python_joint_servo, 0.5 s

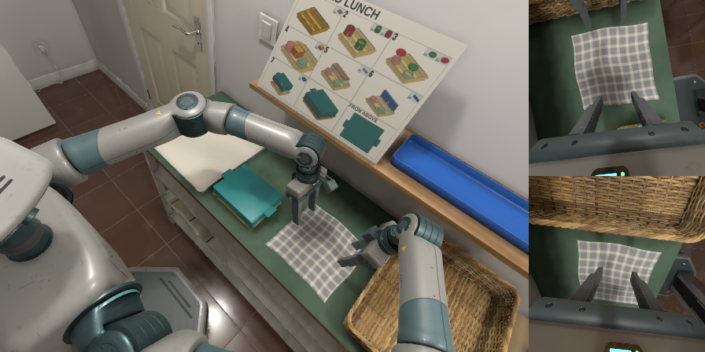R joints 122 61 -123 89 -62 80 -67, 604 -435 96, 0 24 -97, -100 3 1, 66. L joints 100 -12 -90 61 103 -80 -20, 610 -256 96, -1 -24 -97, -100 3 0, 66. Torso joints 542. Base. Camera 171 -380 825, 49 34 -80, 68 -72 11
right.servo_j([2.133, 1.059, -2.154, 1.555, -1.080, 1.398, -1.161])
right.gripper.move(0.066)
left.servo_j([1.739, -0.208, -1.566, 1.057, 1.806, -1.395, -0.340])
left.gripper.move(0.066)
torso.move(0.542)
base.move(0.000, 0.000, 0.000)

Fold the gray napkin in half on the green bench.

right.servo_j([2.053, 1.081, -2.161, 1.567, -1.124, 1.319, -1.192])
right.gripper.move(0.046)
left.servo_j([1.668, -0.207, -1.597, 1.087, 1.752, -1.335, -0.300])
left.gripper.move(0.046)
